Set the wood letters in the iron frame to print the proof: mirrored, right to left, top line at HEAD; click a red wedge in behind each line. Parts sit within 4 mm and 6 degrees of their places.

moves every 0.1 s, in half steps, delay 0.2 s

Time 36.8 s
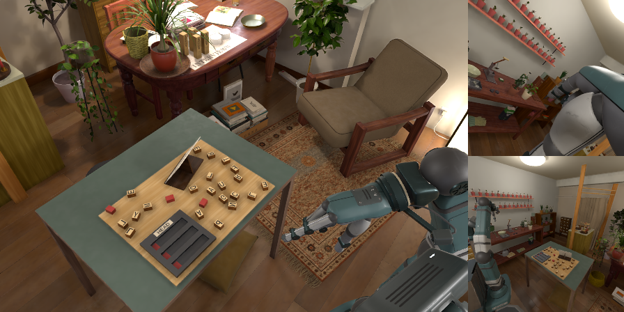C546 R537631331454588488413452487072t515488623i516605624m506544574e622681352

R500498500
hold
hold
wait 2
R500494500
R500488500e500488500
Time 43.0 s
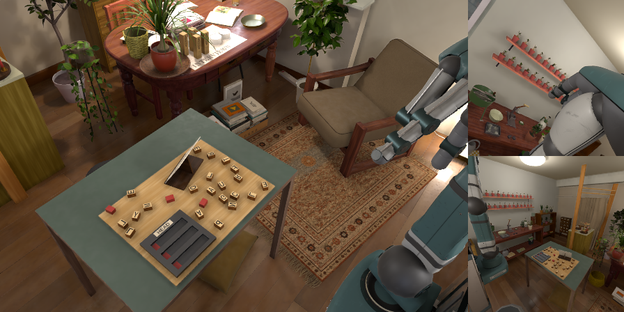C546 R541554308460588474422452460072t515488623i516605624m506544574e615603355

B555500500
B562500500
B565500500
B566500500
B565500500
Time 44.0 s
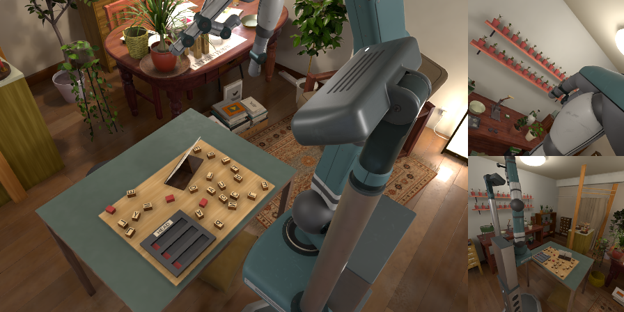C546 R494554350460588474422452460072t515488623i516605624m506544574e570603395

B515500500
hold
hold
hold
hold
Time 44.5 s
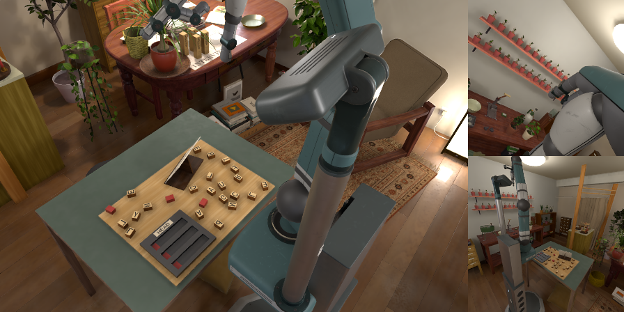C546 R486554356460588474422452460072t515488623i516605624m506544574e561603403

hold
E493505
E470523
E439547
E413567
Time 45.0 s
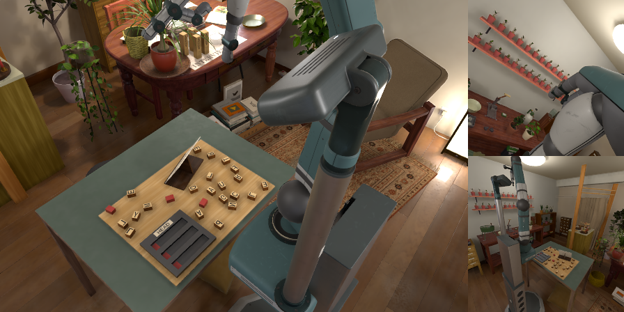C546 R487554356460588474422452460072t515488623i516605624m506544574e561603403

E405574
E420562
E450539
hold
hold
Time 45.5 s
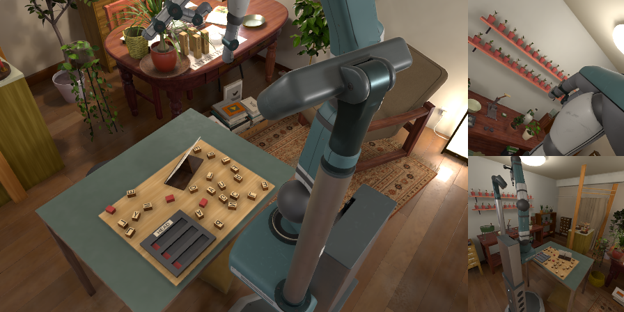C546 R487554356460588474422452460072t515488623i516605624m506544574e561603403

hold
hold
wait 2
R472504511501510498500t500508501i500493501
R440510524501520498500t500512501i500489501
R411520542500530496500t500514501i500486501
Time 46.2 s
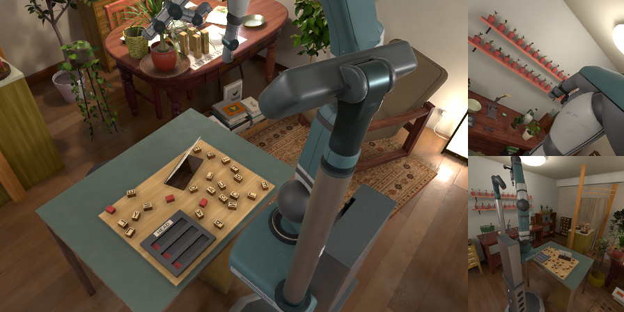C546 R487554356460588474422452460072t515488623i516605624m506544574e561603403

R397530557500536491500t500513500i500487500
R397542573499538488500t500513500i500487500
R403550582500536487500t500513500i500488500
R413556589500536487500t500506500i500495500
R418562592498534486500t501515499i501486499m500500498
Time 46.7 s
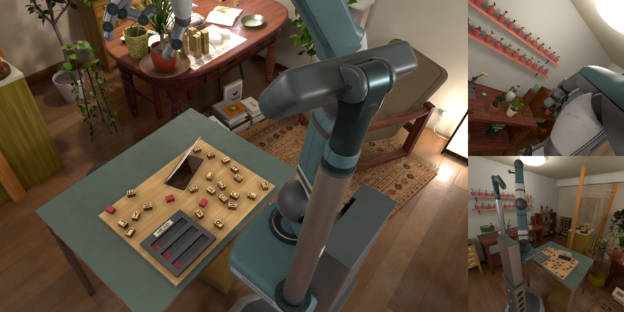C546 R465561368460590484411458483042t515507624i516585625m506544574e555602397

R428568596496534485500t500502500i500498500m500500501
R435574600494534484500t500502500i500496500m500500501
R445578600495532482500t499496500i499504500
R452582601493530481500
R458588602493530481500t500499500
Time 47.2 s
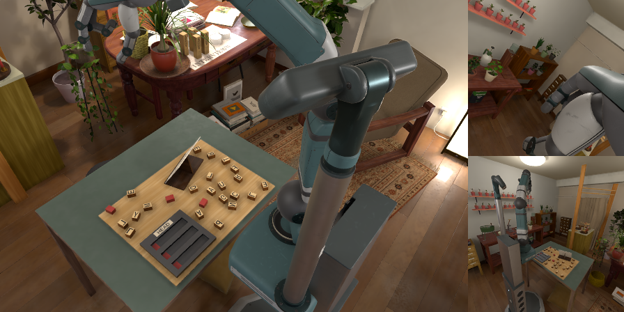C546 R444578391470595491405471513026t515518624i516575625m506543574e549601394

R463592600492530480500
R471596597490530480500
R477600595490528480500
R482604593488528479500
R486606591486528478500
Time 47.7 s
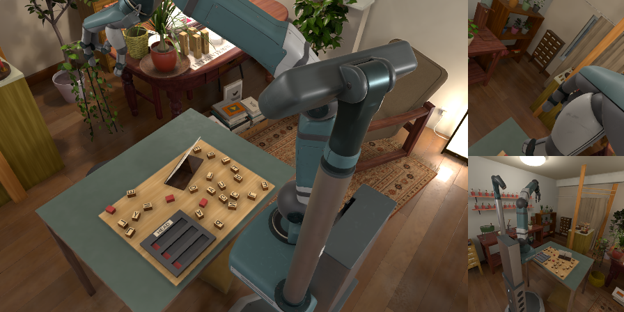C546 R434601415485598489409491540029t515516624i515577625m506544574e542601395

R490610586486526478500
R494614582486524478500
R500616575484526477500
R502618570484526477500
R503620563483524476500
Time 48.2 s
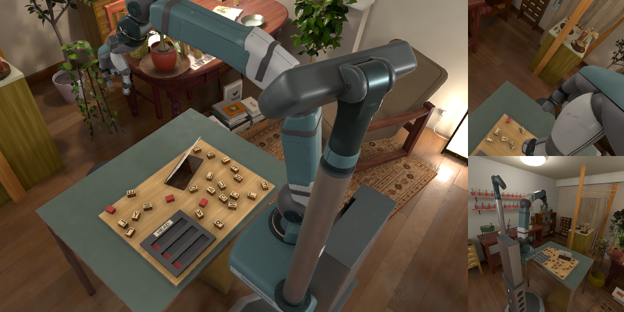C546 R430630437501598478422515561029t515516624i515577625m506544574e533603400

R505624560483524474500
R505626554482522473500
R507628545482522473500
R508630539480522473500
R507632532481522471500
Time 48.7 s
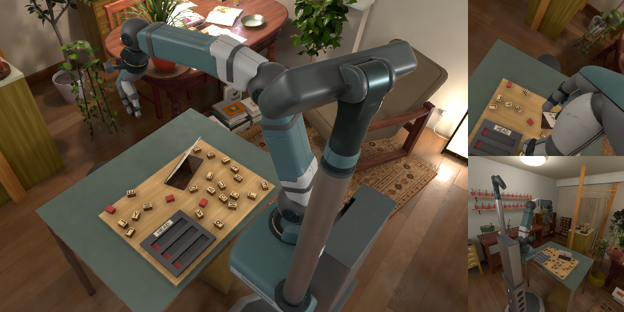C546 R431663452517590461444542572029t515516624i515577625m506544574e519607410

R508634526481522471500
R507634517480522468500
R509632509481520466500
R507630503482518467500
R507604499486514473500
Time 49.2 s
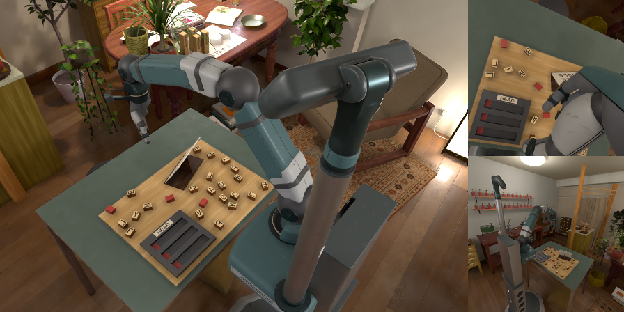C546 R434698459530575440474566570029t515516624i515577625m506544574e502620424

R507572495490510480500
R505534494
R502512496499502497500
hold
hold
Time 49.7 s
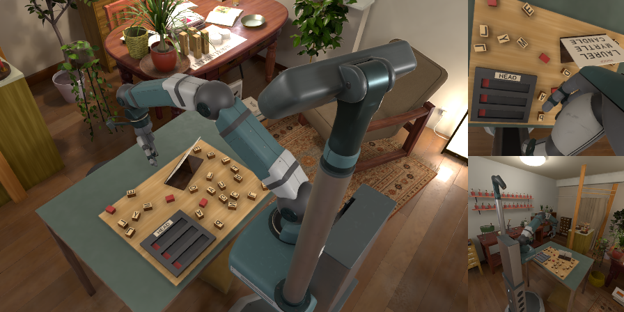C546 R436721458537559429498577563029t515516624i515577625m506544574e490634432

R516516517506506510500
R535538534516514519500
R552556549523522526500
R561568558527528531500
R564576561528530533500
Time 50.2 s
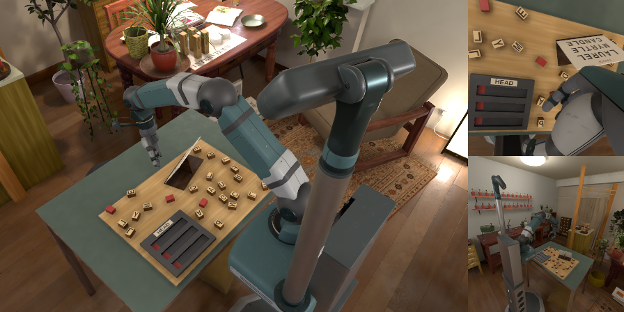C546 R439726462530565430496574567029t515516624i515577625m506544574e494631433

R562578561531530533500
R563578559533530533500
R565578560533530533500
R566578561534530532500
R567580563535528530500
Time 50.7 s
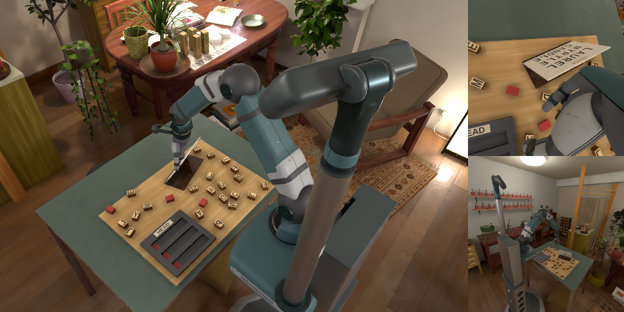C546 R454746478491584447498553585029t515516624i515577625m506544574e506624436

R567582563535528530500
R566584561535528530500
R566584561535528528500
R566586561535528528500
R565588560536526526500
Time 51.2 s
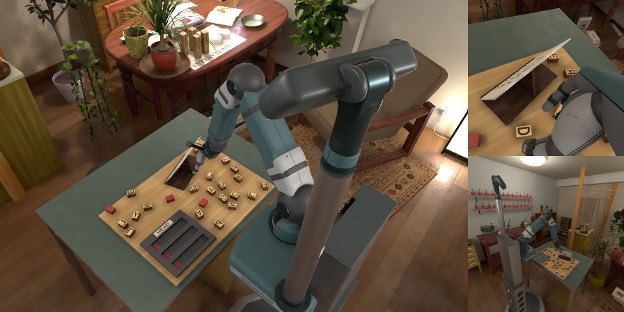C546 R469768495457588481511526596029t515516624i515577625m506544574e510633450

R558586554535522524500
R544574539525516517500
R526556524515510510500
R515532511
R506512505504502502500
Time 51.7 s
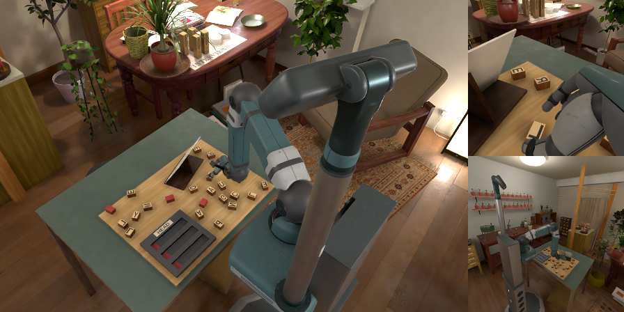C546 R483789510438577516528503596029t515516624i515577625m506544574e512661469

hold
hold
R491512505498498499500
R483526507499496497500t500505500i500496500
R480530510499496497500
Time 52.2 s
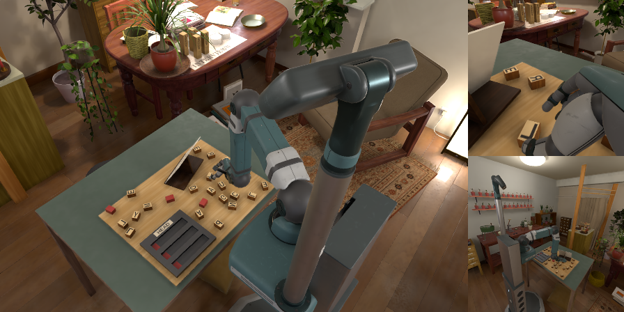C546 R484793512437575520530500595029t515516624i515577625m506544574e513667471

R482524509499496497500t500505500i500496500
R489514504t500504500i500496500
R497506501t500504500
Rt500504500i500497500
Rt500504500i500496500
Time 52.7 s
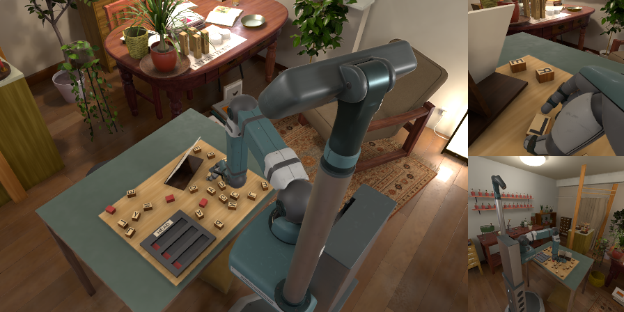C546 R480799514438576517527500596021t515522624i515573625m506544574e510673471

Rt500501500i500499500
Rt500503499i500497499m500500497
R500500500499498497500t500504499i500496499
R496498503496484476500m500500497
R493496505493466455500m500500497
R488494506494452444500m500500497
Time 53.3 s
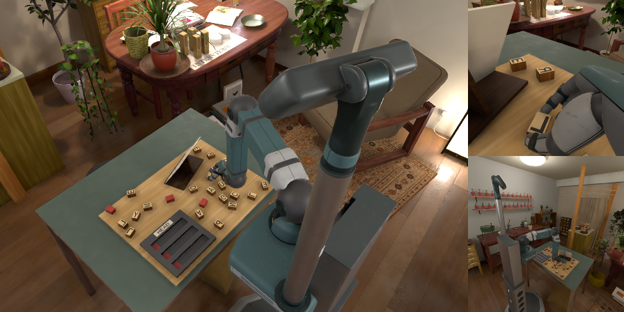C546 R480799513440578516525500597018t516524624i515571625m506544572e511673471

R489496504499444442500
R490496502505434443500
R489498499511426443500
R490500497520422445500
R491498496524428454500
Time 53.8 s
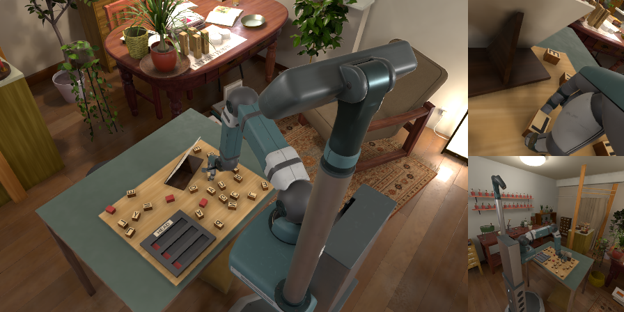C546 R480799514484599497474499597018t516524624i515571625m506544569e510663468

R496474498510472483500
R500450496492518512500
R491446472485532522500
R478458443485522517500
R464478414488502507500
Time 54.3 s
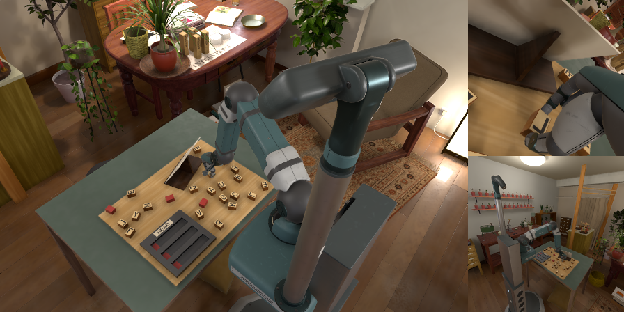C546 R479792513502600502450499586018t515524624i515571625m506544569e508657465

R454492396491486500500
R450498387493478497500
R449500385495476497500
R447500384495474497500
R447500384494472495500
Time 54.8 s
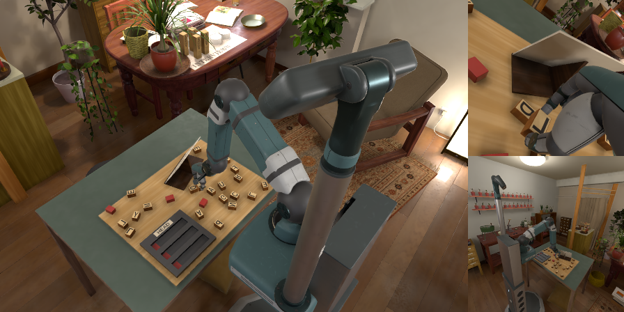C546 R469788488499600493445505583018t515524624i515571625m506544569e501648456

R447502384494470495500
R450506387495472496500
R460514412497478496500
R472520438497484496500
R484516468
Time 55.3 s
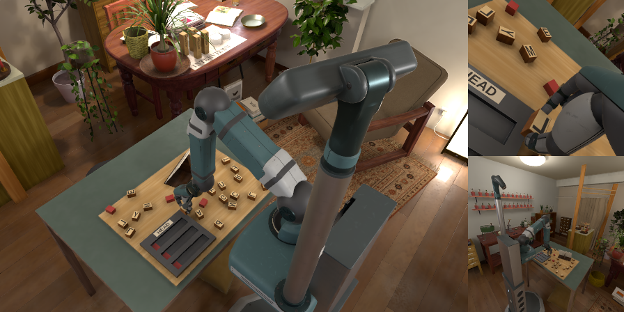C546 R456789458505599490426511566018t515524624i515571625m506544569e488646442

hold
hold
R499498497500500500500
R499500497
R501508498503496499500
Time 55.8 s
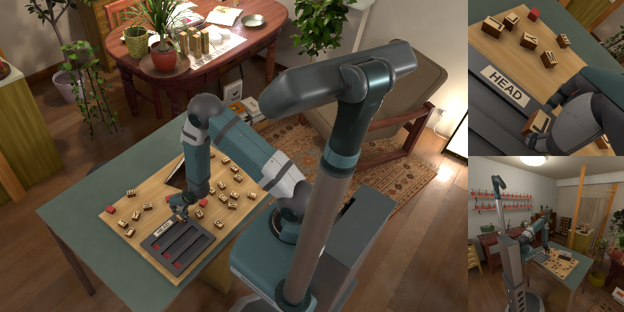C546 R454791453506599489423512562018t515524624i515571625m506544569e484648438

R504516497504492500500
R504518500504494500500
R504516502
R502512501
R499508502
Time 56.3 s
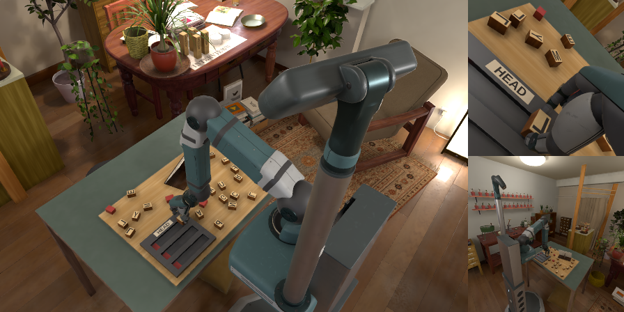C546 R455794452507599491420511560018t515524624i515571625m506544569e482651438

R496504503t499504499i501496500
R496504505
R501506503504500506500
R504508500508502511500
R507508499509502513500
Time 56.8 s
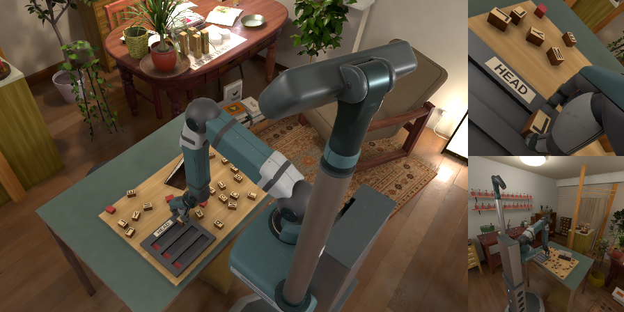C546 R454796453507599492420510560018t515524624i516570625m506544569e482653439

R507506499509502513500
hold
R503500499
hold
hold
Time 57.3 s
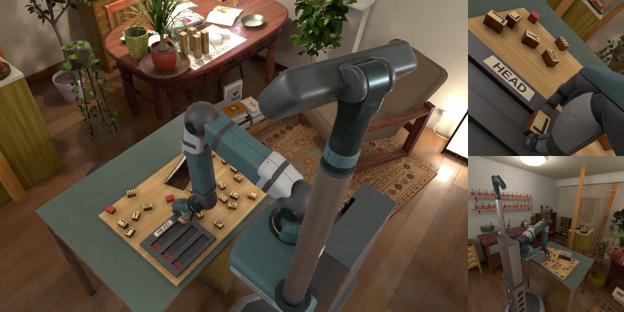C546 R455798453497600498421499561018t514524624i516570625m506544569e481657441

Rt501503500i500497500
R500500500502498501500t500501500i500499500
Rt500499500i500501500
R502494501500500500500t500497500i500503500
R507470503498504499500t500497500
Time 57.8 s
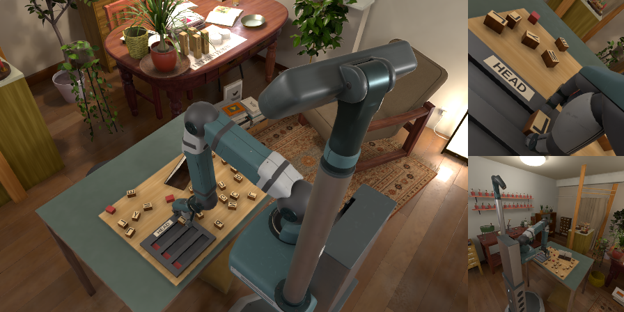C546 R455798453497600499420498560018t515524624i515571626m506544569e481657441

R519446511497510501500t500500499i500499500
R553452532493528505500t500495500i500504500m500500503
R584476551489544508500m500500504
R582506550489544508500m500500504
R562524536492532507500t501498500m500500503
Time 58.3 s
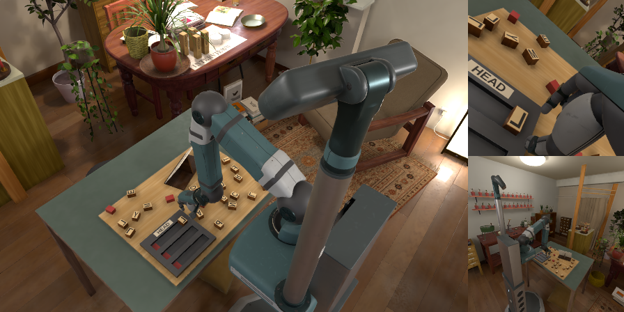C546 R463789457494600496430499571024t514520624i515575626m506543570e486649442

R533520520496518503500
hold
hold
hold
hold
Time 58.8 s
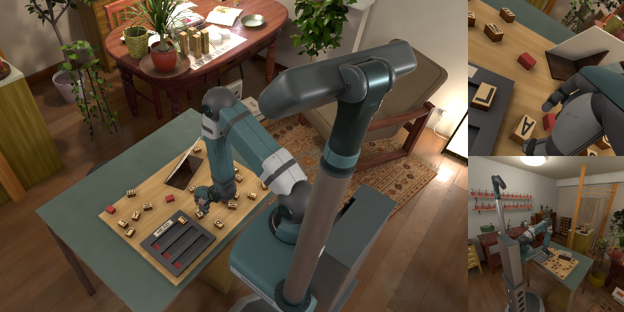C546 R473792464489599492446500584028t515517624i515577626m506543574e493652451

hold
R496514498502498501500
R493528497t500505500i500494499
R491532496500496500500
R490528497i500495500
R494516499500498500500t500504500i500497500
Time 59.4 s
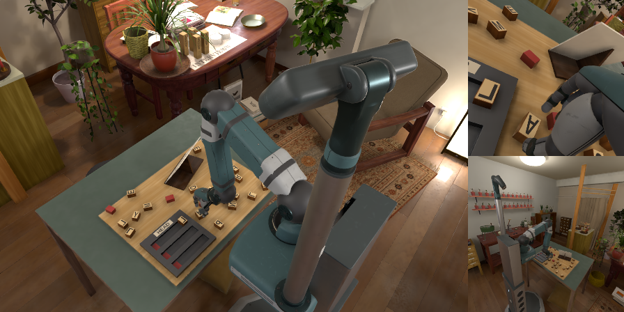C546 R472796463489599493445500583025t515519624i515574625m506543574e491655452

Ri500496500
Rt500503500i500496500
Rt499500500i499500500
Rt500503499i500498499m500500499
Rm500500497
R500496500t501504499i501496499
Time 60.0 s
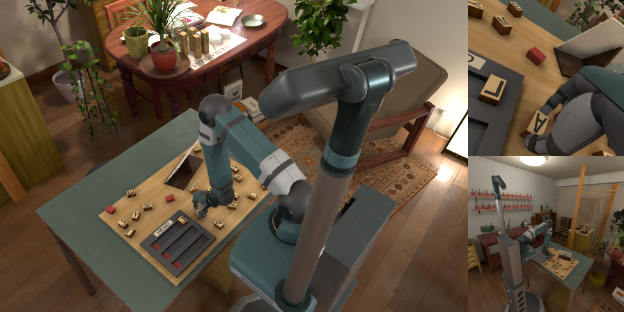C546 R471798463489599493444500583019t515522624i515570626m506543574e490659452

R500472500497502501500m500500497
R496448498499498497500i500496500m500500497
R488448492501470479500
R476464486506438459500t500503500
R469482481509418449500
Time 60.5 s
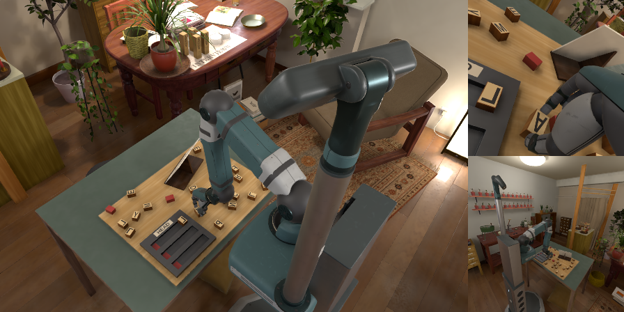C546 R471793463489599492443501582018t515523624i516570625m506544570e491653451

R469494481509412449500
R472500480505408452500
R473502478504406455500
R474502476500404458500
R476504475497404461500
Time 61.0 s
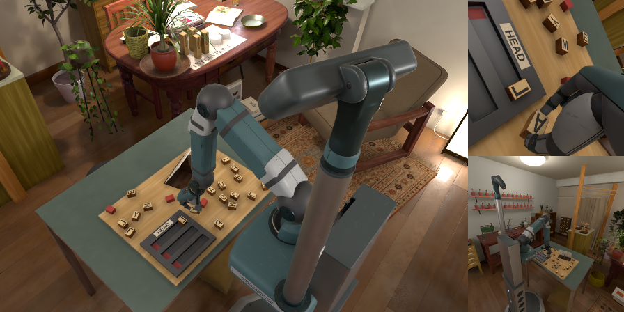C546 R466788460533594509408529528018t515523624i515569625m506543569e489643441

R480504477495404464500
R482502478491402467500
R483500481488402470500
R484500481483402470500
R486500482478402472500
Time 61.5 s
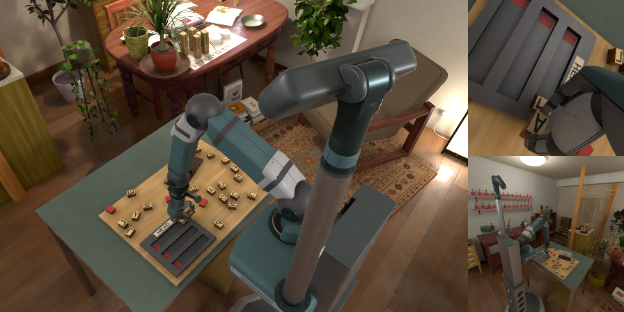C546 R460788455540581543436558450018t515523624i515569625m506543569e482646434

R487498485474402475500
R485496489468404478500
R485498490463406480500
R482498491458408482500
R482500491452412484500
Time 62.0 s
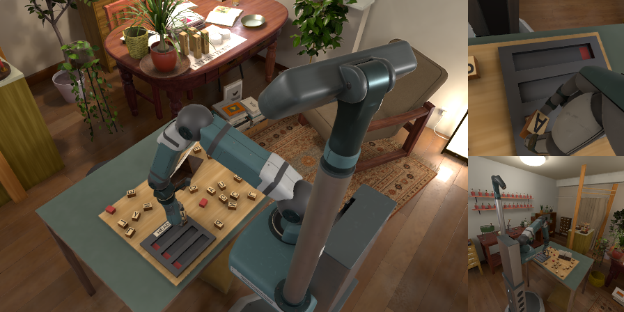C546 R455788451515585551516549414018t515523624i515569625m506543569e477652430

R486508493460430487500
R489514495469454492500
R495510497484476497500
R498504499
hold
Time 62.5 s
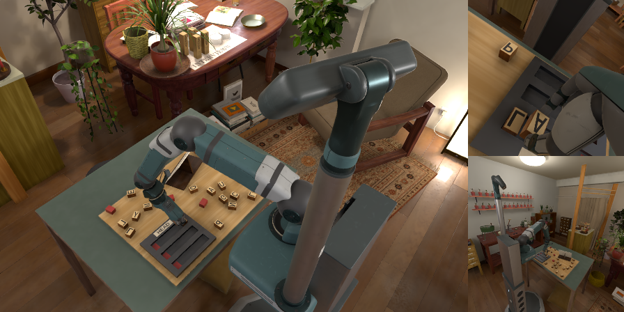C546 R451790448500598521575514435018t515523624i515569625m506543569e473662431

hold
R503510499500498500500
R504518497498498499500
R505520498
R504516502
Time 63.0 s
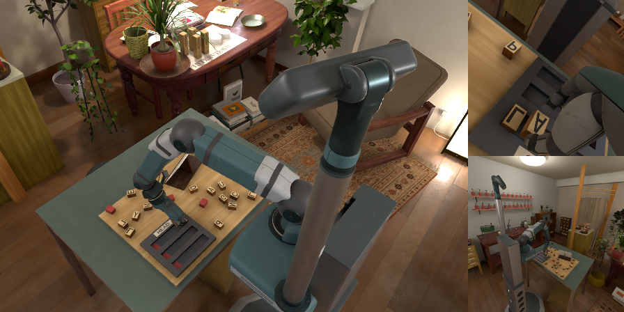C546 R451791448499598519577512438018t515523624i515569625m506543569e472664431

R502512501t499504499
R500508500
R503504499
R504504497
R502506501496500494500
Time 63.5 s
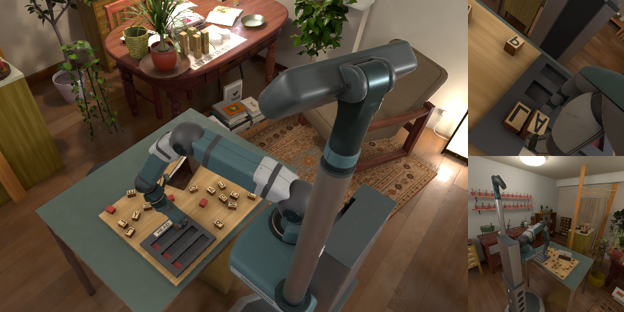C546 R451795447500598518578512438018t515523624i515570625m506543569e472667431

R498510504494500488500
R497510505492500485500
R497506505493500486500
R498502504495500491500
R499500502499500497500
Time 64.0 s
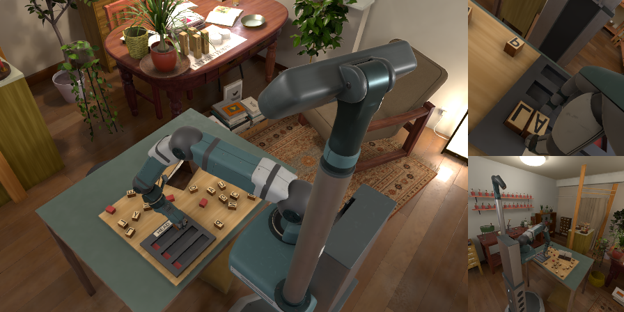C546 R452797448507599514578504438018t514523624i515569625m506543569e471673432

hold
hold
Rt500502500i500498500
Rt501500500i500499500
Rt500498500i500502500
R500496500500502500500t500497500i500503500
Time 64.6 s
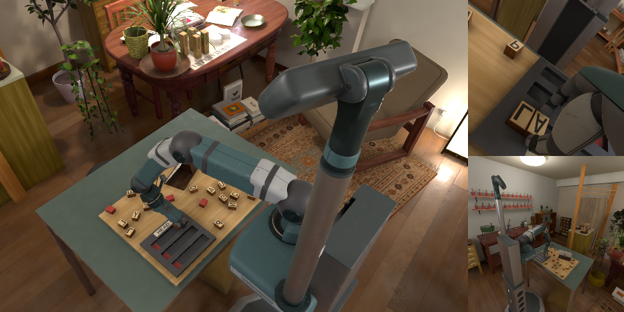C546 R452797448510599512578500438019t514523624i515570626m506543569e470676433

R503474504
R510454511500504500500t500496500i500505500m500500501
R528454538500512500500i500505500m500500503
R549470565497520501500t501497500m500500504
R561486585497524501500m500500504
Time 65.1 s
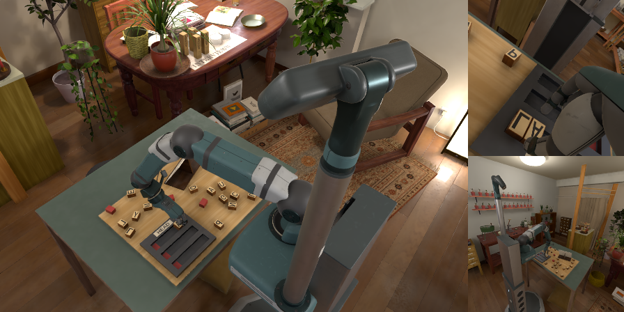C546 R453791450510599513577500436025t514519624i515574626m506543569e472671433

R568494590499526502500
R568498590499528502500
R568500590499528502500m500500501
R567500592499526502500
R565502591499526502500
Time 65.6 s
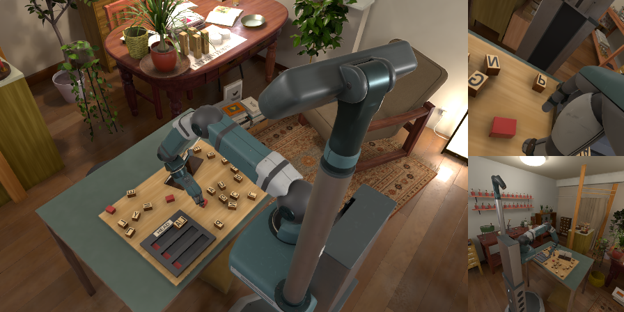C546 R470788473511599508559500419028t515517624i515577626m506543574e484667450

R564502588500526500500
R561506582500524500500
R546516562501516503500
R527524537502510501500
R508518515
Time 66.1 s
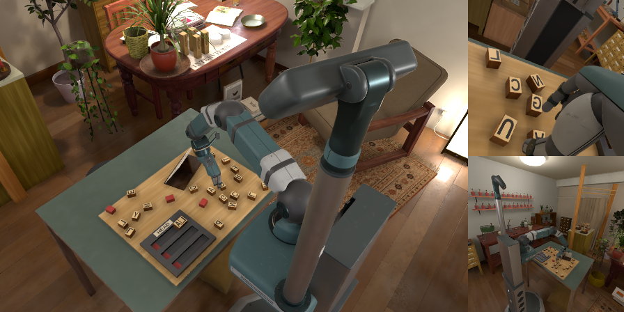C546 R489789497511599504539499408028t515517624i515577626m506543574e500674465

hold
hold
R498500499
R500502500500500500500
R504514502
